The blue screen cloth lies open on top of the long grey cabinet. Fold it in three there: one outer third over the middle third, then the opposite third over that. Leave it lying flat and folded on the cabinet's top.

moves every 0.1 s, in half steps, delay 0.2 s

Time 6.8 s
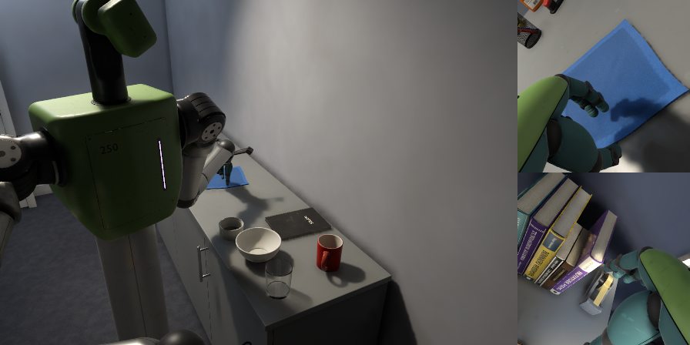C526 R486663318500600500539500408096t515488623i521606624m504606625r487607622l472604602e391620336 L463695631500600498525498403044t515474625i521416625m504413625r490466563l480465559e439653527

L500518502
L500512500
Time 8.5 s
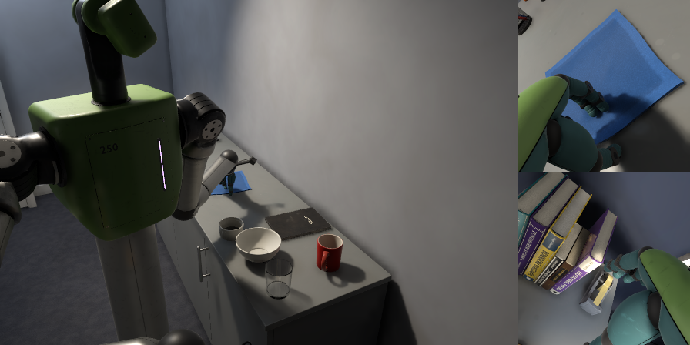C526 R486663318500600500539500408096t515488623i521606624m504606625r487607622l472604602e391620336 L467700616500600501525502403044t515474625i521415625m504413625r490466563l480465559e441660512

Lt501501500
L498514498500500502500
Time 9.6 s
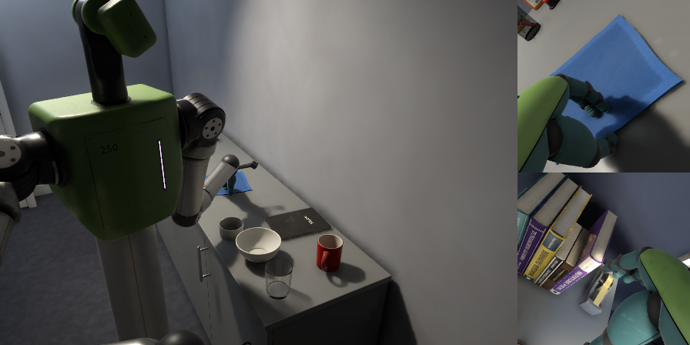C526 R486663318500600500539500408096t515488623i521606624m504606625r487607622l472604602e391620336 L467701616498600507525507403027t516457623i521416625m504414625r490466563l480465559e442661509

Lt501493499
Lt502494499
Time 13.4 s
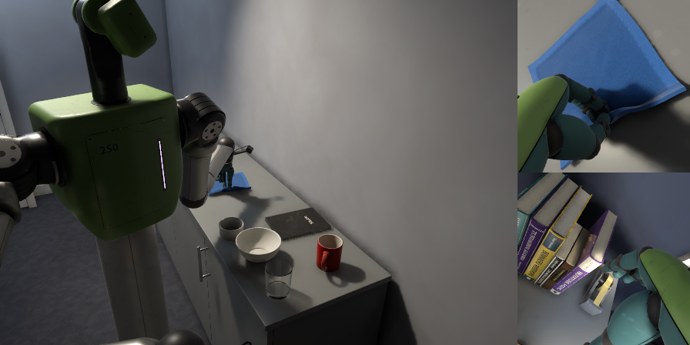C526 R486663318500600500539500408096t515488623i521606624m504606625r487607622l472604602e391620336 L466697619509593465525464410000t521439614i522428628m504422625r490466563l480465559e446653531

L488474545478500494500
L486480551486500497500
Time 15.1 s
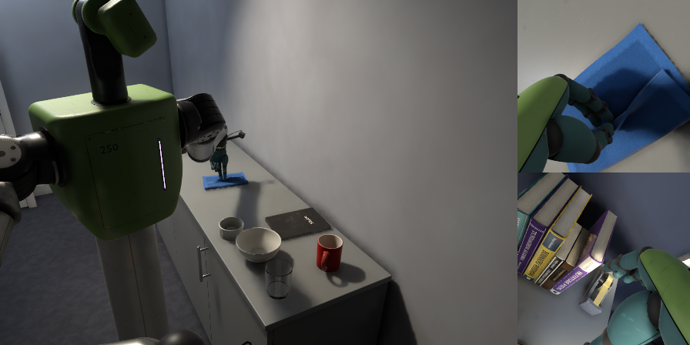C526 R486663318500600500539500408096t515488623i521606624m504606625r487607622l472604602e391620336 L460695641513587452523450417014t517461623i521433626m504431626r490466563l480465559e449628560

Lm500501500
hold
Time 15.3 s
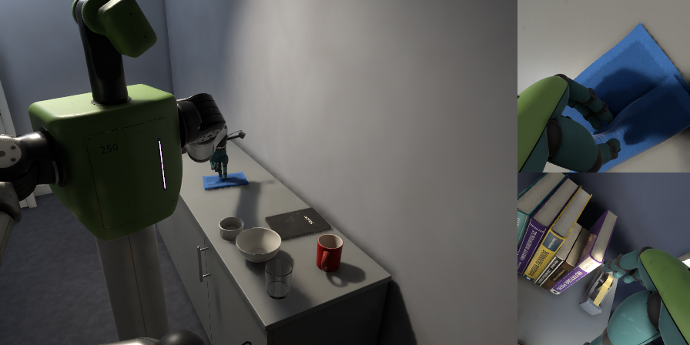C526 R486663318500600500539500408096t515488623i521606624m504606625r487607622l472604602e391620336 L460695641513587452523450417024t516473624i521434626m504433625r490466563l480465559e449628560

hold
hold
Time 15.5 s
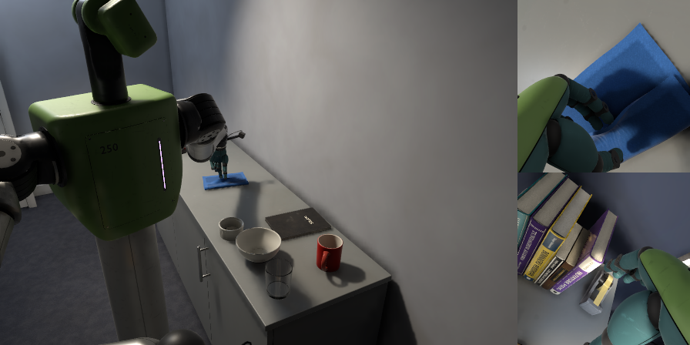C526 R486663318500600500539500408096t515488623i521606624m504606625r487607622l472604602e391620336 L460695641513587452523450417031t515480625i521434626m504434625r490466563l480465559e449628560

hold
L497498516508500503500
L493494532518500503500
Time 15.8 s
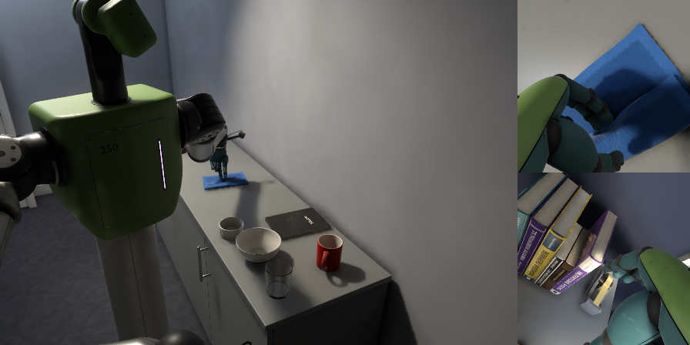C526 R486663318500600500539500408096t515488623i521606624m504606625r487607622l472604602e391620336 L460695641513587452523450417032t515481625i521434626m504434625r490466563l480465559e449628560

L493494540524500506500
L493498540527500508500
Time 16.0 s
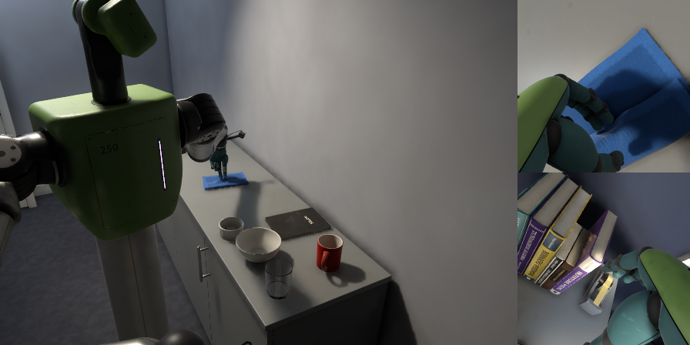C526 R486663318500600500539500408096t515488623i521606624m504606625r487607622l472604602e391620336 L459694645512590457523456414032t515481625i521434626m504434625r490466563l480465559e448628560

L495500540531502509500
L495504538533500509500
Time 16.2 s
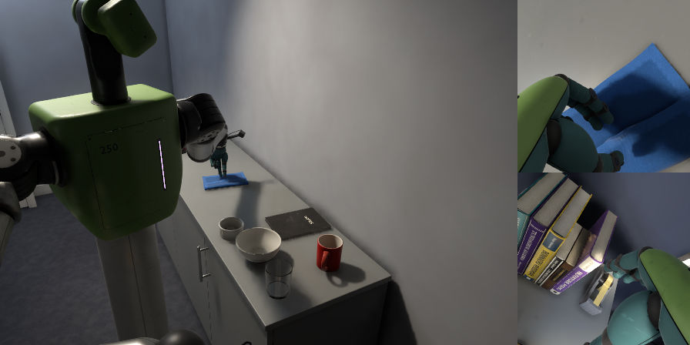C526 R486663318500600500539500408096t515488623i521606624m504606625r487607622l472604602e391620336 L459694649509594466525465410032t515481625i521434626m504434625r490466563l480465559e448629560

L497506534533500509500
L500510530532500507500
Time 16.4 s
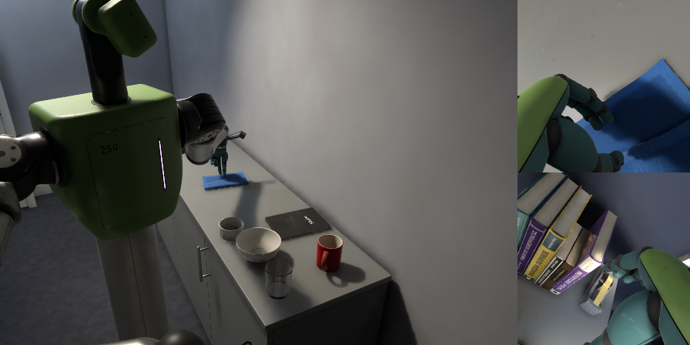C526 R486663318500600500539500408096t515488623i521606624m504606625r487607622l472604602e391620336 L458694654505597478526478406032t515481625i521434626m504434625r490466563l480465559e447631558

L498520526522500506500
L496526526510500503500
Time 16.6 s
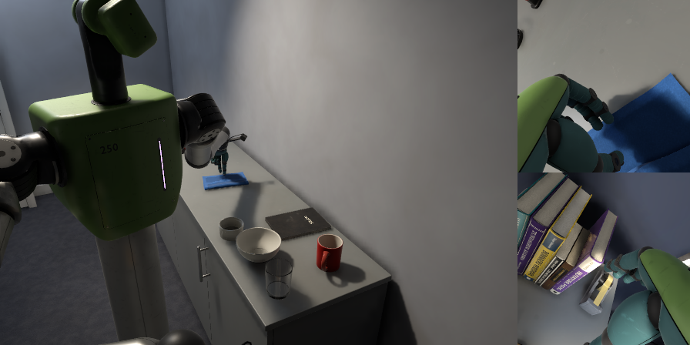C526 R486663318500600500539500408096t515488623i521606624m504606625r487607622l472604602e391620336 L457695658503599490526490404032t515481625i521434626m504434625r490466563l480465559e447633556

L496528520504500500500
L497522510504500500500
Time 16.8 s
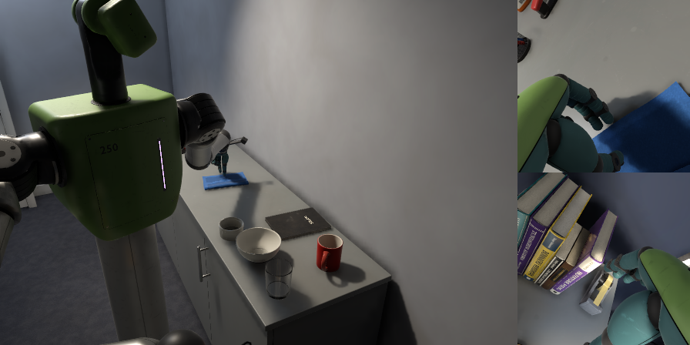C526 R486663318500600500539500408096t515488623i521606624m504606625r487607622l472604602e391620336 L457698661501600494526494404032t515481625i521434626m504434625r490466563l480465559e449632557

L498512504
Li500497500
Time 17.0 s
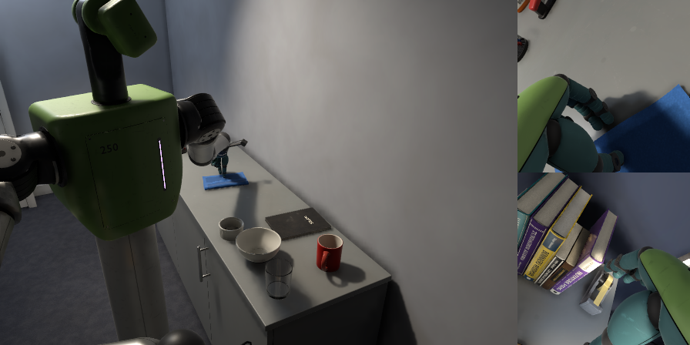C526 R486663318500600500539500408096t515488623i521606624m504606625r487607622l472604602e391620336 L457700662501600496526495404031t515481625i521436625m504434625r490466563l480465559e450630559

Li499494501
Li499492501
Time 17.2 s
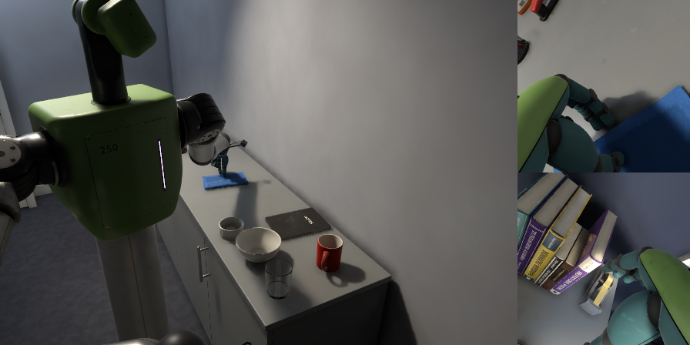C526 R486663318500600500539500408096t515488623i521606624m504606625r487607622l472604602e391620336 L457700663501600496526496403032t515482625i521437625m504434625r490466563l480465559e450630559

Li500506500m500507500
Li500516495m500515493
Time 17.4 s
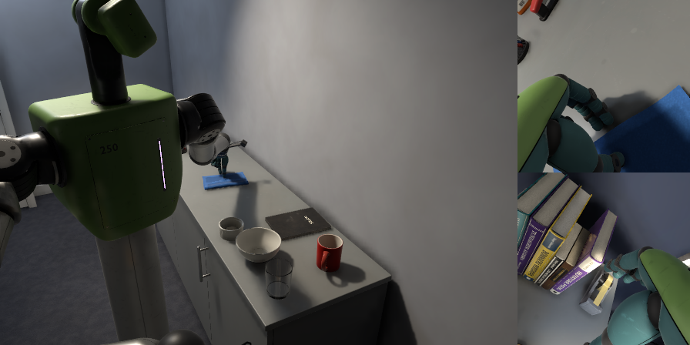C526 R486663318500600500539500408096t515488623i521606624m504606625r487607622l472604602e391620336 L457700663501600496526496403033t514482625i520435625m504434625r490466563l480465559e450630559

Lm500515493
Lm501514492
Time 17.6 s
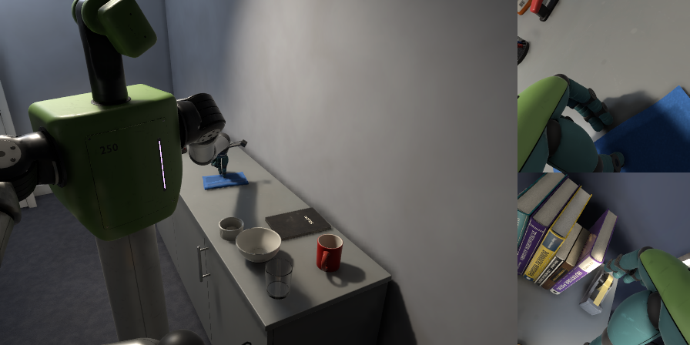C526 R486663318500600500539500408096t515488623i521606624m504606625r487607622l472604602e391620336 L457701663501600496526496404027t515482625i521440624m504441624r490466563l480465559e450630559

Li500503498m501513491
Lm501511491
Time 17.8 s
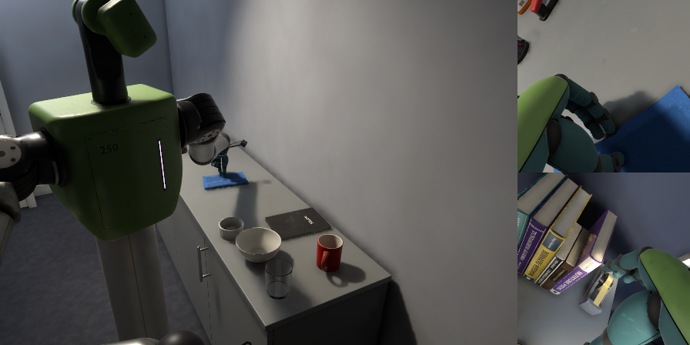C526 R486663318500600500539500408096t515488623i521606624m504606625r487607622l472604602e391620336 L457701663501600496526496404017t515482625i521450620m504450618r490466563l480465559e450630559

Lm500507493
Lm500503496
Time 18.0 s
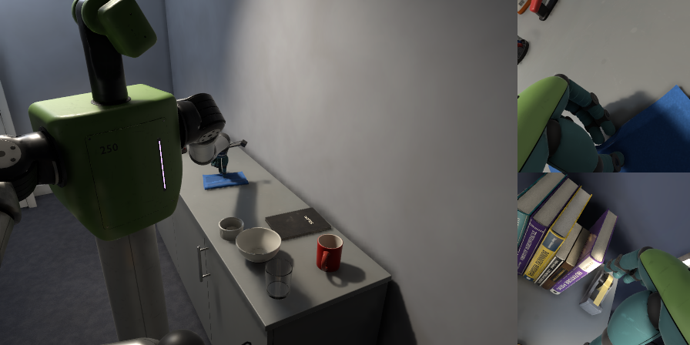C526 R486663318500600500539500408096t515488623i521606624m504606625r487607622l472604602e391620336 L457701663501600496526495404012t515482625i521451619m505459612r490466563l480465559e450630559

hold
hold
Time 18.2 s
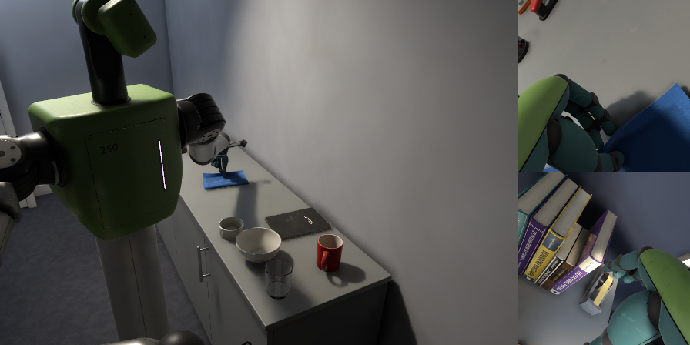C526 R486663318500600500539500408096t515488623i521606624m504606625r487607622l472604602e391620336 L457701663501600496526495404011t515482625i521451619m505461609r490466563l480465559e451630559

Lm500500499
hold
Li499510493
hold
Li499509493
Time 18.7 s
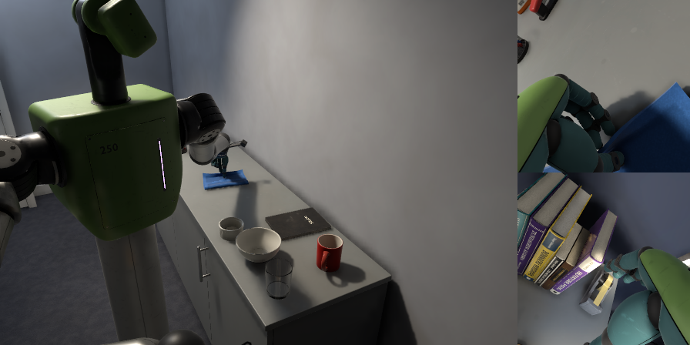C526 R486663318500600500539500408096t515488623i521606624m504606625r487607622l472604602e391620336 L457701663501600496526495404010t515482625i521451619m505461607r490466563l480465559e451630559

Li499505496
hold
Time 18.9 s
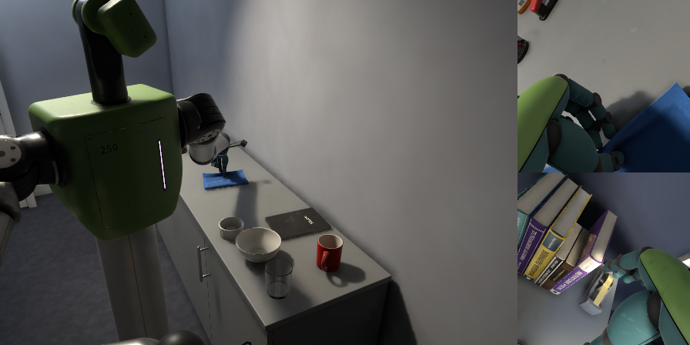C526 R486663318500600500539500408096t515488623i521606624m504606625r487607622l472604602e391620336 L457701663501600496526495404006t515482625i520460613m505461607r490466563l480465559e451630559

hold
hold
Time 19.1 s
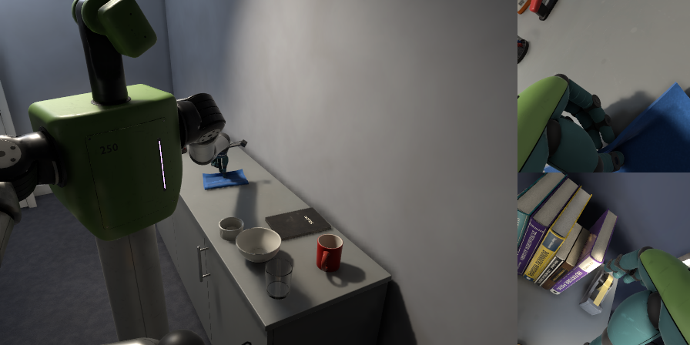C526 R486663318500600500539500408096t515488623i521606624m504606625r487607622l472604602e391620336 L457701663501600496526495404005t515482625i520463611m505461607r490466563l480465559e451630559

Li500500499
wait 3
Lt500483500
Lt500482500
Lt500481499
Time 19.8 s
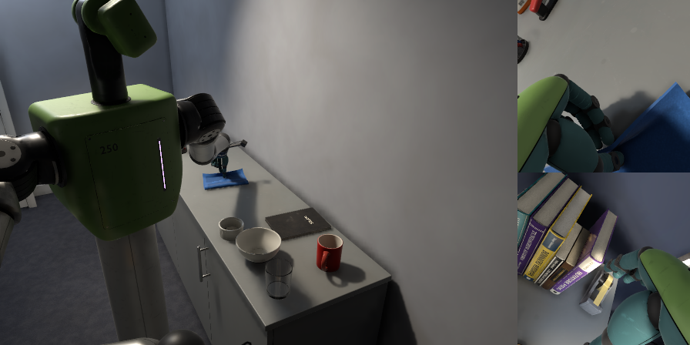C526 R486663318500600500539500408096t515488623i521606624m504606625r487607622l472604602e391620336 L457701663501600496526495404004t515482625i520464609m505461607r490466563l480465559e451630559

Lt501486499
hold
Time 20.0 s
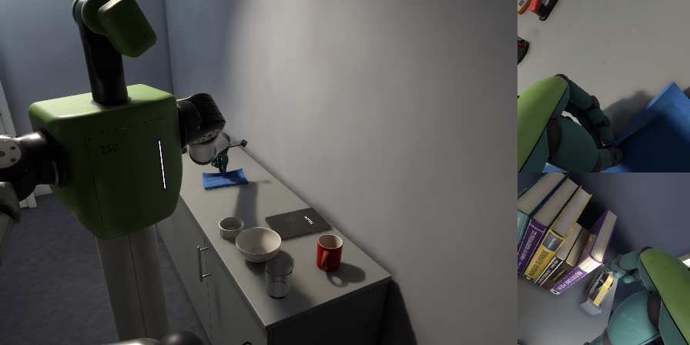C526 R486663318500600500539500408096t515488623i521606624m504606625r487607622l472604602e391620336 L457700663501600496526495404000t514473626i520462610m505461607r490466563l480465559e450630559

hold
hold
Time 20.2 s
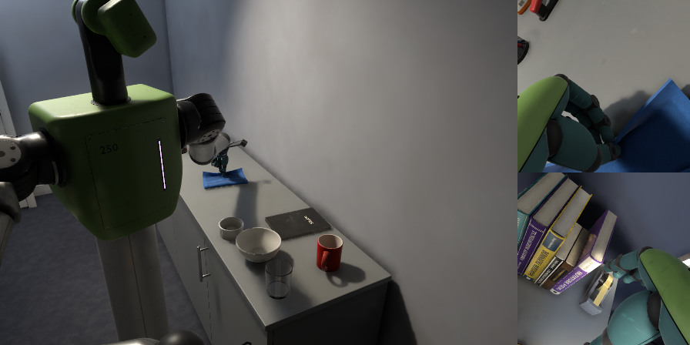C526 R486663318500600500539500408096t515488623i521606624m504606625r487607622l472604602e391620336 L457700663501600496526495404000t514472626i520461611m505461608r490466563l480465559e450630559

hold
hold
L500508496512500503500
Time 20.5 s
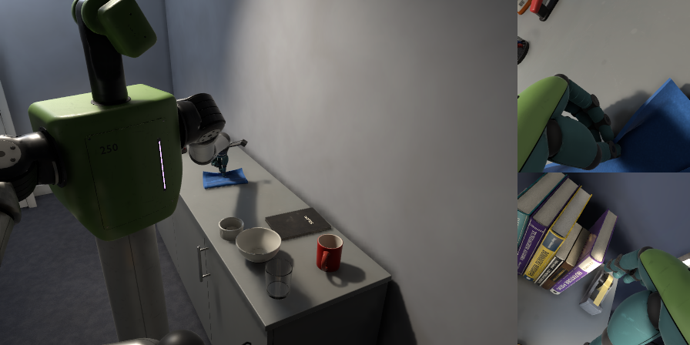C526 R486663318500600500539500408096t515488623i521606624m504606625r487607622l472604602e391620336 L457700663501600496526495404000t514471627i520461611m505461608r490466563l480465559e450630559

L502506494522500506500
L501504492529500508500
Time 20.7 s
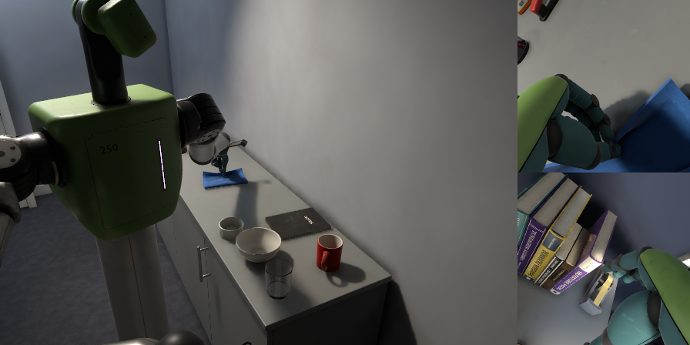C526 R486663318500600500539500408096t515488623i521606624m504606625r487607622l472604602e391620336 L457700663501600499526499403000t514471627i520460611m505461608r490466563l480465559e449632557

L503498490533500509500
L505484484529502508500
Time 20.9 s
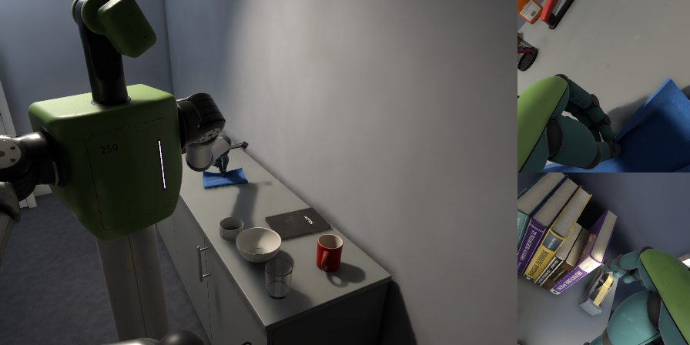C526 R486663318500600500539500408096t515488623i521606624m504606625r487607622l472604602e391620336 L457699663497599510526510404000t514471627i520460612m505461608r490466563l480465559e447637552

L508468479526504506500e483544442
L509458469522504504500
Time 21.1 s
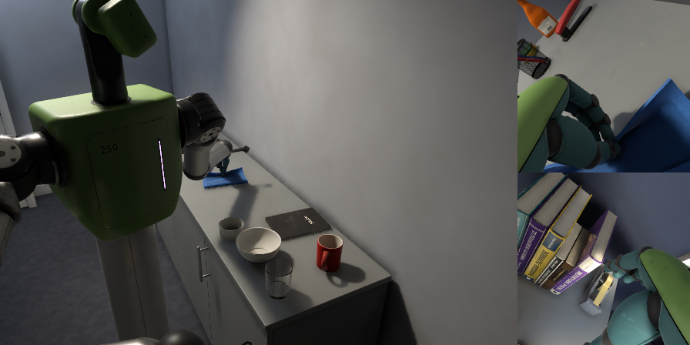C526 R486663318500600500539500408096t515488623i521606624m504606625r487607622l472604602e391620336 L457698662494598521525521405000t514470627i520460612m505461608r490466563l480465559e445642546

L509458459516502503500
L512468449508500503500
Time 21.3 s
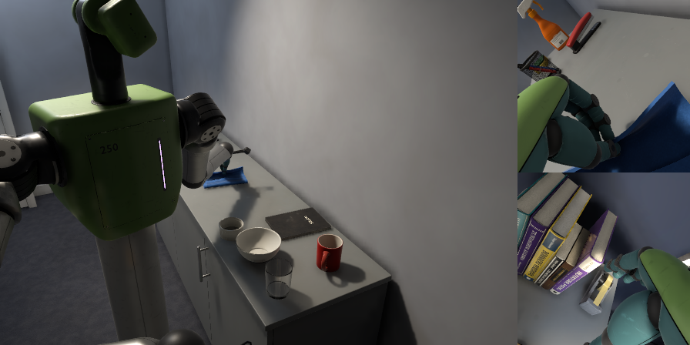C526 R486663318500600500539500408096t515488623i521606624m504606625r487607622l472604602e391620336 L458693659493595529523530407000t514470627i520460612m505461608r490466563l480465559e443647540

L515478443504500500500
L515488441504500500500
